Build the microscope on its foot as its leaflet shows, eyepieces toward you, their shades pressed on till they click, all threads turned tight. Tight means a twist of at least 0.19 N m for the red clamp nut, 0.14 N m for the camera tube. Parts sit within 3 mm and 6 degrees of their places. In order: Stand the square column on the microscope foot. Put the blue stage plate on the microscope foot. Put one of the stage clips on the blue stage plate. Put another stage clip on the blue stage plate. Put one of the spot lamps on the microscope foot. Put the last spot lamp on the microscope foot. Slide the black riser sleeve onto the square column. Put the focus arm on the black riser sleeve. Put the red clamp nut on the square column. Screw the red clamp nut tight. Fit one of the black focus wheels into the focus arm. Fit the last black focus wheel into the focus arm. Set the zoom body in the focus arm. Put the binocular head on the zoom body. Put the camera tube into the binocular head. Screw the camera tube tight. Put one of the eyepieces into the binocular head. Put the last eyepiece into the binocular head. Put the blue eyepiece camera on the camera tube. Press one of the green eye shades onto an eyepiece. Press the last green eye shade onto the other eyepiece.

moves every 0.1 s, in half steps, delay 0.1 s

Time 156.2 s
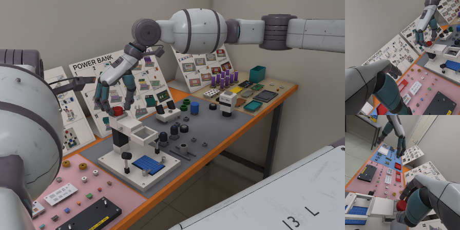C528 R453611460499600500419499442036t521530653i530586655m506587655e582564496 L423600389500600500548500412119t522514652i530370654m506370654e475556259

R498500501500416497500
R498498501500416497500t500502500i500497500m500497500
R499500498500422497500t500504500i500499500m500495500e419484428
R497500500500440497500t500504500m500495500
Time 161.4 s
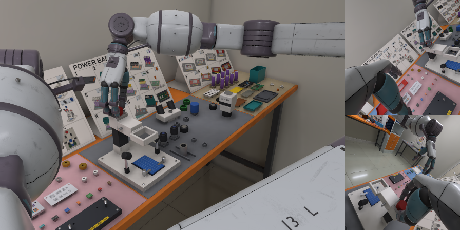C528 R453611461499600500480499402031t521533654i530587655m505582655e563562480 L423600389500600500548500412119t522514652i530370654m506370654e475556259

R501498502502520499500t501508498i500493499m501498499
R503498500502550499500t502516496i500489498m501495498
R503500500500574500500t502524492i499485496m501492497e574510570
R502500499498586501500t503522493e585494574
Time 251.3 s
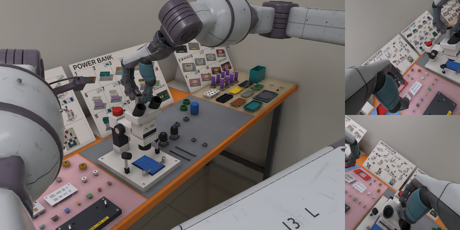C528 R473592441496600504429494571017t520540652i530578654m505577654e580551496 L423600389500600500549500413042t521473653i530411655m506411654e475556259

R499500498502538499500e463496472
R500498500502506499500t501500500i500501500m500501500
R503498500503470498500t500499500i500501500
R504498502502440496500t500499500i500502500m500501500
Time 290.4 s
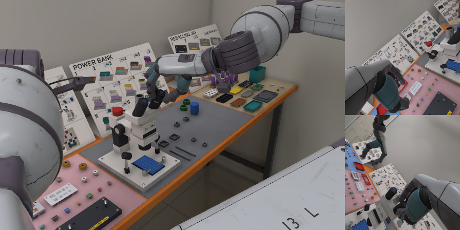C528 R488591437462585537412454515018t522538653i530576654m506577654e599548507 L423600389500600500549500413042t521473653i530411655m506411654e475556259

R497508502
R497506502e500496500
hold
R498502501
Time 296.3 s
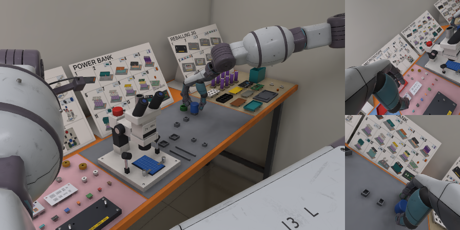C528 R520646533501600499425501566047t521525653i530592654m506592654e653565517 L423600389500600500549500413042t521473653i530411655m506411654e475556259

Rt500501500i500499500m500498500
Rt500505500i500495500m500495500
Rt500508501i500492500m500492500
Rt500511500i500490500m500490500
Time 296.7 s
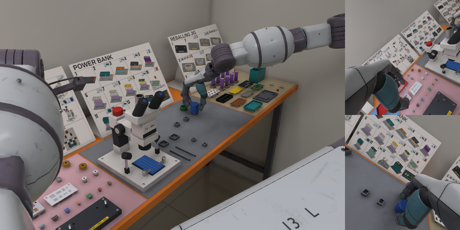C528 R520646533501600499426501567041t521527653i530589654m506588655e653565517 L423600389500600500549500413042t521473653i530411655m506411654e475556259

Rt500510500i500490500m500495500
Rt500498500i500499500m500500499
Rt501508498i500496498m500497498
Rt502518495i500491497m500493498
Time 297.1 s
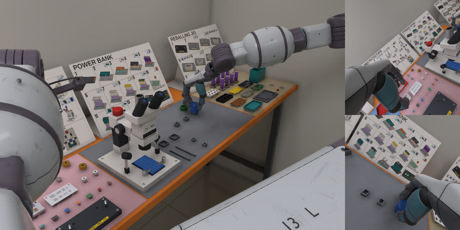C528 R520645533501600500426501567032t521531654i530583655m506584655e653565517 L423600389500600500549500413042t521473653i530411655m506411654e475556259

Ri500490497
Ri500490497m500493498
Rt501517496i499489498
hold
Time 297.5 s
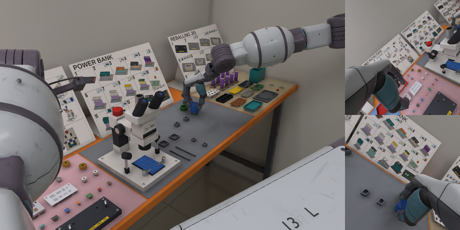C528 R520646533501600499426501567029t522534653i530582654m505583655e653565517 L423600389500600500549500413042t521473653i530411655m506411654e475556259

Rm501493498
R500496500
R500484500
R500468500e502480503
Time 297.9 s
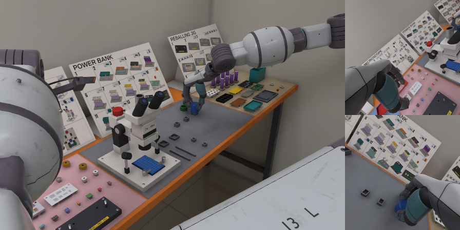C528 R520645533501600499426501567029t522533653i530582655m506583655e653565517 L423600389500600500549500413042t521473653i530411655m506411654e475556259

R500444500e505470504
R500424500t501518495i500489496m501492497e508466504
R500402500e508460504
R500388497t501521494i500487496m500491497e508456504
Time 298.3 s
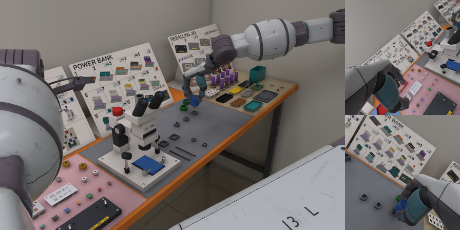C528 R520633533501600500426501567029t522533653i530582654m506583655e654558517 L423600389500600500549500413042t521473653i530411655m506411654e475556259

R498376501t502523493i499486496e505452504
R500376500t502524493i499485496m500490497e500454503
R499376498e497454502
R496380491500498500500e491454501
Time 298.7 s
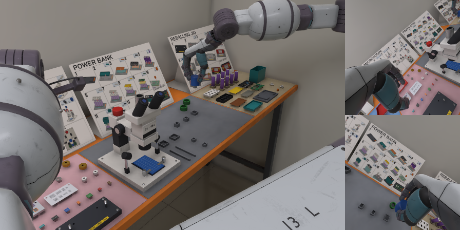C528 R520608533501600500426501567028t522534653i530582654m505583655e655549518 L423600389500600500549500413042t521473653i530411655m506411654e475556259

R484394467500494500500e486458500
R470410441500490500500
R457442413500486500500
R451472397502484499500e447484498
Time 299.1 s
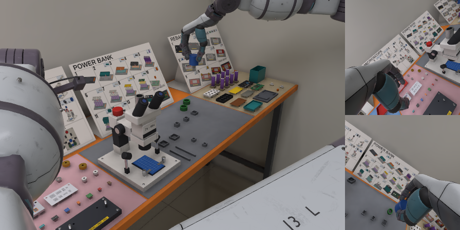C528 R517589527500600500423500564028t522534653i530581654m505583655e652542518 L423600389500600500549500413042t521473653i530411655m506411654e475556259

R446484391500482500500e442488498
R446484391500482500500e435486495
R448486390500482500500e431492493
R448482390501482502500e429488490
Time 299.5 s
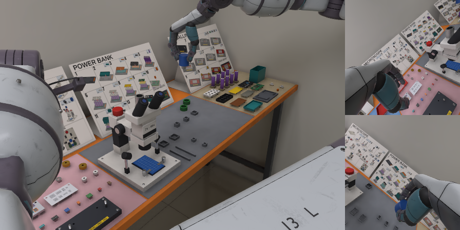C528 R505584503500600501415500553028t522534653i530581654m505583655e637539517 L423600389500600500549500413042t521473653i530411655m506411654e475556259

R449486391500482500500e427490488
R449486391500482500500e429490487
R448486390498482501500e423488481
R448484390500482503500
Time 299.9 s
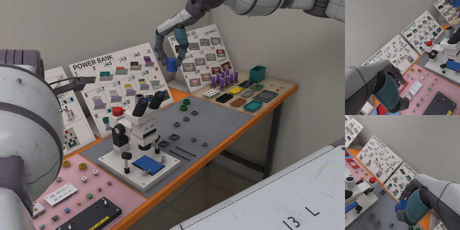C528 R495581483500600501410499543028t522534653i530581654m505583655e625538516 L423600389500600500549500413042t521473653i530411655m506411654e475556259

R448484390501482502500
R449486391501482502500e417490471
R451486397498484501500e425488470
R455488407498484501500e432488470
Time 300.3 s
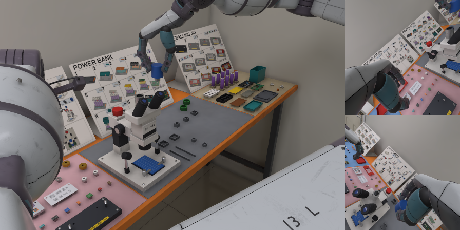C528 R484578461499600502405498531028t522534653i530581654m505583655e609535511 L423600389500600500549500413042t521473653i530411655m506411654e475556259

R463494421501486502500
R469498436501490502500
R480508458498494501500
R488514477498496501500
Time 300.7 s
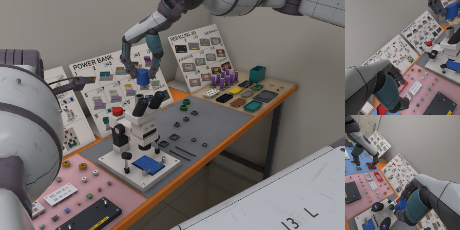C528 R475576444498600502402498522028t522534653i530581654m505583655e595534505 L423600389500600500549500413042t521473653i530411655m506411654e475556259

R496512491
hold
hold
hold
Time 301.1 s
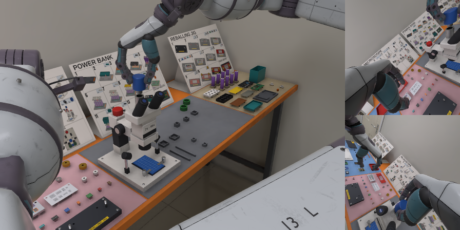C528 R473578441498600501402498520028t522534653i530581654m505583655e593535504 L423600389500600500549500413042t521473653i530411655m506411654e475556259

hold
R498504501502500499500
R497508500502500496500
R497508500502500496500
R497508500
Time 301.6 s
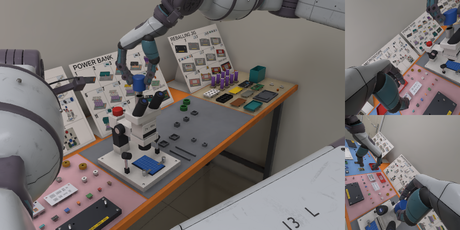C528 R473579441499600502402499520028t522534653i530581654m505583655e592535503 L423600389500600500549500413042t521473653i530411655m506411654e475556259

R498506501
R500506500
Rt501524493m501490496
R500504500
